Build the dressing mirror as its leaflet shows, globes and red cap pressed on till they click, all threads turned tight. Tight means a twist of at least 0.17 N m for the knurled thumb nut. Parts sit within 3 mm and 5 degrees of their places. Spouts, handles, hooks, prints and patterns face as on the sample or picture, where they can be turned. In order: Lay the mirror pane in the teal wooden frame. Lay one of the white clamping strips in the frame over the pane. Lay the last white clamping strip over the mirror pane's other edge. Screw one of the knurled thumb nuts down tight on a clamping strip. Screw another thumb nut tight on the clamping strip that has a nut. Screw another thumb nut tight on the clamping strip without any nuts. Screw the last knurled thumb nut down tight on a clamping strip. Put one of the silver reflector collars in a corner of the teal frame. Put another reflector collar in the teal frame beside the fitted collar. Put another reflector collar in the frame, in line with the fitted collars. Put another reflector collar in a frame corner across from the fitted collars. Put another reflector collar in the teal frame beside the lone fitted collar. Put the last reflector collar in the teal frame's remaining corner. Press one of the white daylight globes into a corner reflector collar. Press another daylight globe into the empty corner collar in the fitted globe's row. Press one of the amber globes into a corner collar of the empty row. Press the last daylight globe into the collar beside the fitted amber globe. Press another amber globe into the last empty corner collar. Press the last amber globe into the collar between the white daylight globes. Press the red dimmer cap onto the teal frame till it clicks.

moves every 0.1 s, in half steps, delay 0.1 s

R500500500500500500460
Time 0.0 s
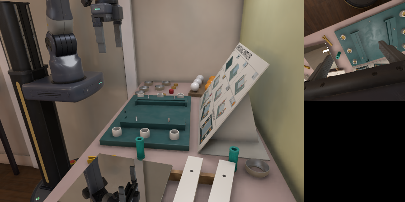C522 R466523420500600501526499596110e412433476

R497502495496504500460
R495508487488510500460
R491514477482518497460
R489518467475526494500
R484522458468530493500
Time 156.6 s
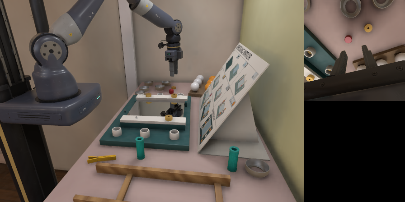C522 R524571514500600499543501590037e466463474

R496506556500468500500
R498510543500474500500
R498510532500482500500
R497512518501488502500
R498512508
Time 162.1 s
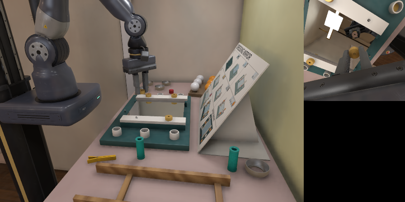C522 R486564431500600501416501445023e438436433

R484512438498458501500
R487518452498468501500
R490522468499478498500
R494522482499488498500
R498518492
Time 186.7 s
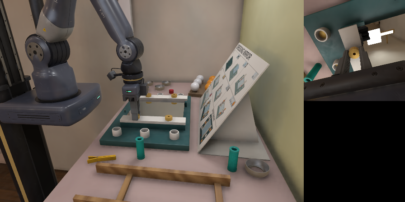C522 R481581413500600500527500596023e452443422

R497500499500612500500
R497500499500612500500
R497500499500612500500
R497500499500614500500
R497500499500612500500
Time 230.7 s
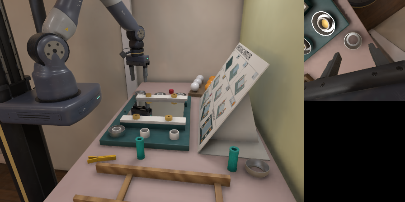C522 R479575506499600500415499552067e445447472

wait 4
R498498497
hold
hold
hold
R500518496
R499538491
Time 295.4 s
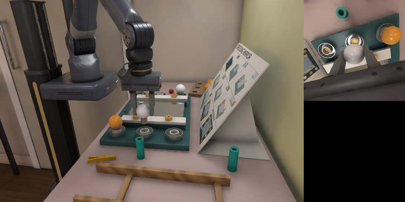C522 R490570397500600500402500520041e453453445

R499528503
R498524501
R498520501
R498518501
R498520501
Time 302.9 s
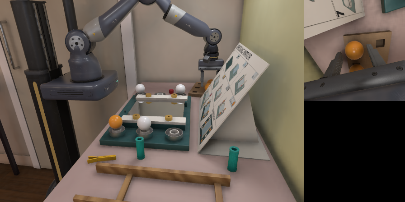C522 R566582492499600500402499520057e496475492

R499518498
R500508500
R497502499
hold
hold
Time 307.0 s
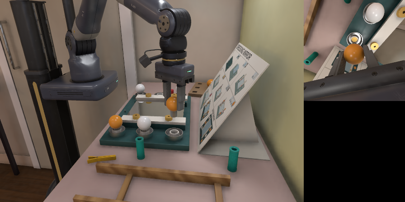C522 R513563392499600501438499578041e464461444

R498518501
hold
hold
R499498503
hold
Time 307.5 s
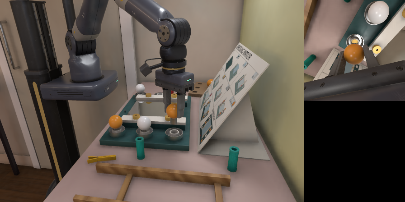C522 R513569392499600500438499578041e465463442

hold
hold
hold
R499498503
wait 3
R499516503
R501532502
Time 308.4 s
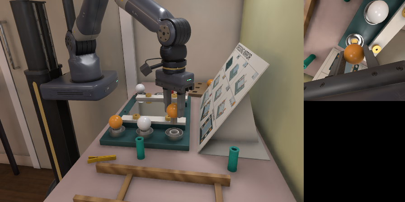C522 R513569392499600500438499578041e465462443

R501534502
R500526500
R498522501
R498520501
R498518501
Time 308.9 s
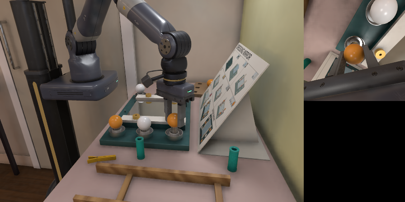C522 R513577392499600500438499578041e467466441

R498518501
R498524501
R498528501
R498534501
R499538503
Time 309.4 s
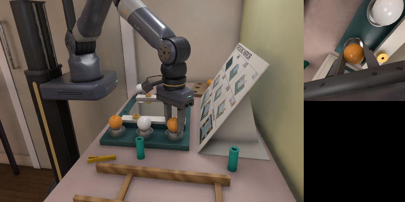C522 R513581392499600500438500578042e468468439

R499540503
R499538503
R499526503
R499516503
R499512503
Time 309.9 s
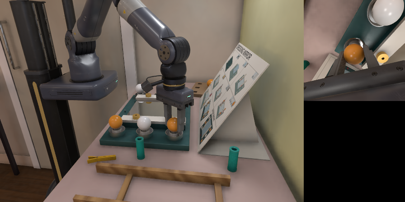C522 R513581392500600499438500578042e468468439

hold
hold
R499504503
R498496501
hold
hold
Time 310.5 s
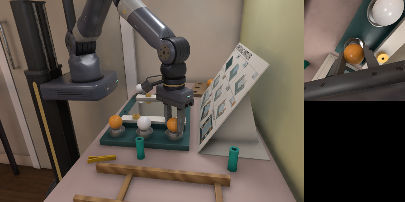C522 R513581392500600499438500578041e468468440

R498498501500500500500
hold
hold
hold
R498498501500500500516
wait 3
R498498501
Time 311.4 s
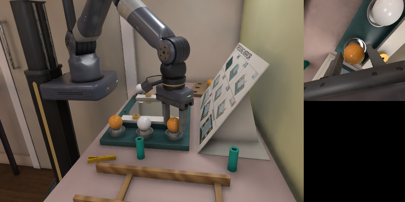C522 R513581392500600499438500578057e468468440

R499480503502500499500
R499456503
R501434509500502500500
R502422522501504502500
R509430558500506500500
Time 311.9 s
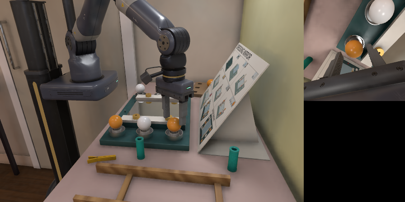C522 R513573393500600500438500578057e466464442

R517450595500510500500
R522470619500512500500
R524484623500514500500
R526492625502514499500
R526496625502514499500
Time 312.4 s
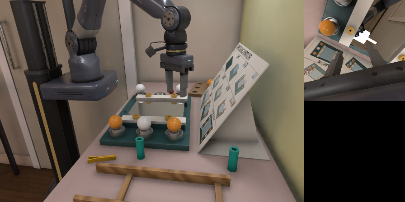C522 R518561417500600500446500584057e464451458

R530498624502514499500
R538500622502514499500
R545500618502514499500
R550498615500514500500
R559498614500514500500
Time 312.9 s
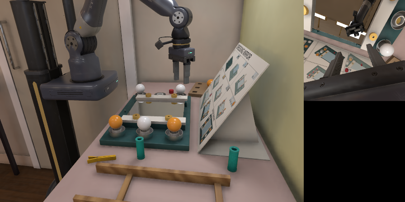C522 R527560450500600500457500590057e466447474

R565500608502514499500
R571500600502514499500
R579498597502514499500
R580500592502514499500
R577500582502514499500
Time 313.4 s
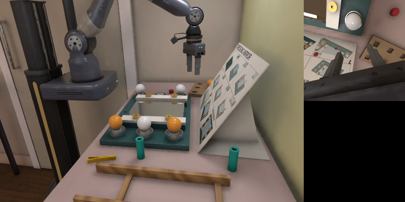C522 R545560479500600500470500595057e477452487

R572500574502512499500
R567502569502510499500
R559504560502510499500
R552508553502508499500
R544512546500506500500
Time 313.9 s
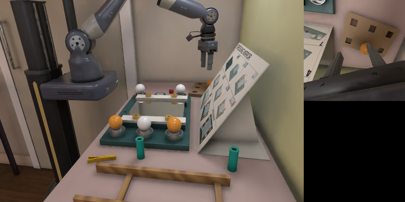C522 R564561499499600500481500598057e489464496

R536516537500506500500
R524520525
R515524514501502497500
R507522508
R501516502
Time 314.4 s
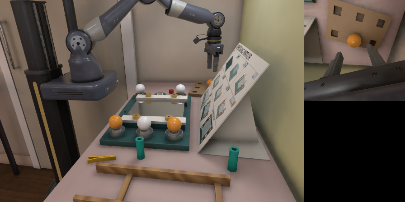C522 R573566508499600500485500599057e496474501

R497510499
hold
hold
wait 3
R498498497
hold
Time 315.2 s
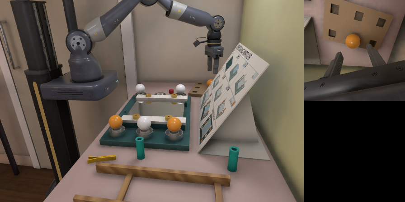C522 R573569509500600500485500599057e496475501

R498498497
hold
hold
R496516498
R493536497
R493550497
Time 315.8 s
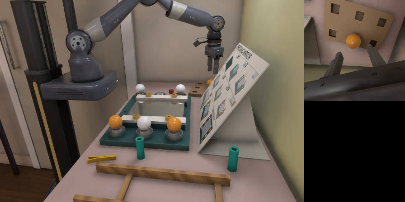C522 R573570508500600500485500599057e497476501

R493554497
R496550498
R499540498
R499528498
R497518499
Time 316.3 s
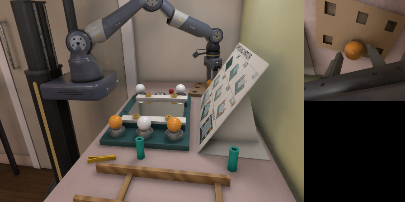C522 R573584508500600500485500599057e500482501

R497508499
hold
R499498498
hold
R497498499500500500460
R497498499500500500460
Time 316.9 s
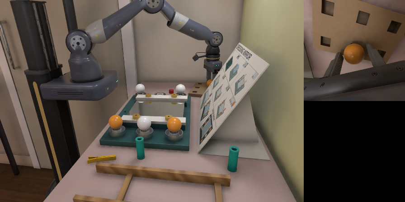C522 R573586508500600500485500599057e501483501

R497498499500500500460
R499498498500500500460
R499498498500500500490
R497498499500500500490
R497494499500500500490
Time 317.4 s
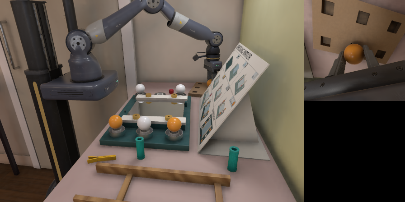C522 R573586508500600500485500599042e501483501

R497476499
R499454498
R497432499
R496416498
R490398492500502500500
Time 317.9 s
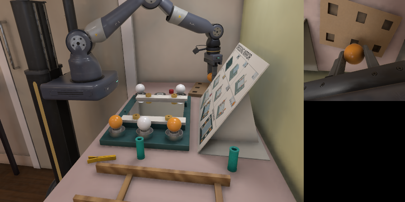C522 R573578508500600500485500599041e498479501

R482394478500504500500
R457422451500508500500
R431462427501512502500
R408484427501516502500
R394494440500516500500
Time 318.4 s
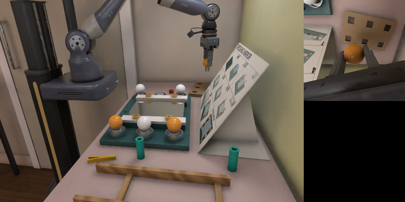C522 R564557498500600500491500600041e487462495

R386498454500516500500
R382498463500516500500
R388500472498516501500
R394502475499516503500
R402504480501514502500
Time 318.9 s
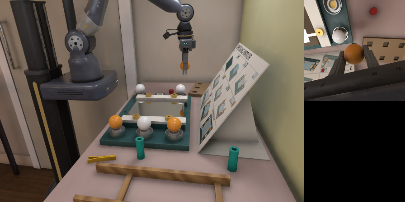C522 R532556485500600500508500600041e468445490

R412506481500512500500
R421512484500510500500
R432518484501510502500
R446524488501508502500
R460530491
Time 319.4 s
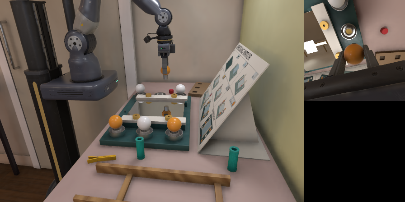C522 R511560481500600501518499598041e455438488

R475532494498502501500
R487530498
R496524500
R499516498
R499506498
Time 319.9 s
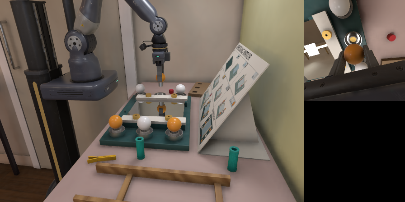C522 R506567480499600500520500598041e458440487

hold
hold
R495516499
R492532498
R492538498
R495532499
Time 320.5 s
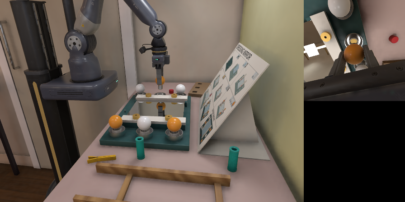C522 R505571479499600500520500598041e461441486

R497524499
R497520499
R499518498
R499520498
R500522500
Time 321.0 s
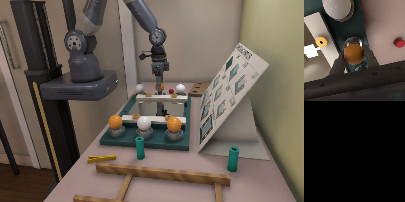C522 R505578479499600500520500598042e467445485

R498522501
R497526499
R497530499
R497530499
R498528501
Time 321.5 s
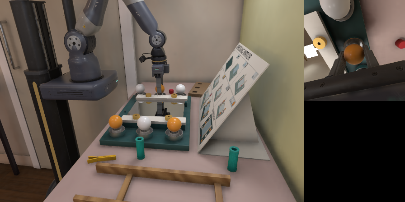C522 R505580479500600500520500598042e468446485

R498520501
R497512499
R497510499
hold
hold
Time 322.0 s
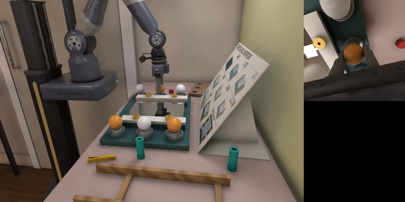C522 R505580479500600500520500598041e468446485

R498502501
R497496499
hold
hold
R497498499500500500500
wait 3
R497498499500500500512
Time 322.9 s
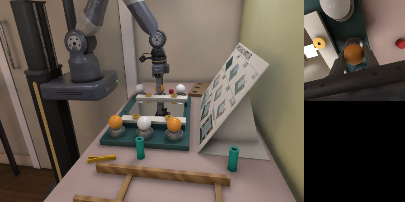C522 R505580479500600500520500598041e468446485

hold
hold
R500500500
R500498500
R500480500
R498456501
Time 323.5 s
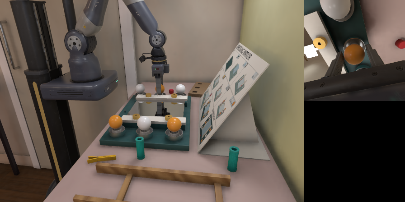C522 R505580479500600500520500598053e468446485

R494434510
R491424524
R493442555
R502472585
R526494590
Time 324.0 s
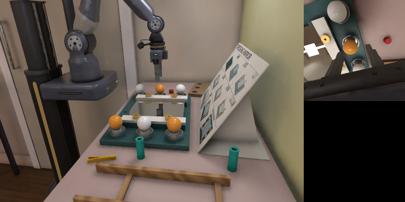C522 R504565485500600500520500598053e454438490

R551500577
R560506562
R557512552
R547520540
R536530530
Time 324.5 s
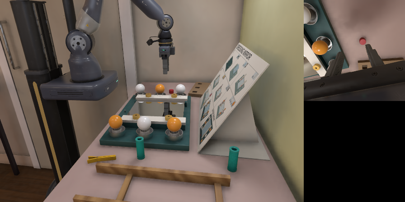C522 R515565505499600499520501598053e462441499

R520536518502502499500
R510534508
R502526503502500499500
R500518500
R499510498
